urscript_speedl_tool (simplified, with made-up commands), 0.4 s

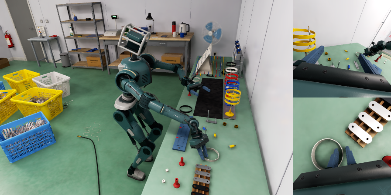R 291 866 840, 28 87 -41, -82 -1 -58, 22. L 385 675 1294, 50 9 -86, -87 -1 -50, 110. Base. Camera 887, -3 47 88, 100 6 0

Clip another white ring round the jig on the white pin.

right: speedl(in_tool([-0.004, -0.001, 0.010, 0.02, 0.00, 0.01]), a=5)
right: rq_move(203)
left: speedl(in_tool([0.000, 0.000, 0.000, 0.00, 0.00, 0.00]), a=5)
left: rq_move(0)
set_base([0.000, 0.000, 0.000])
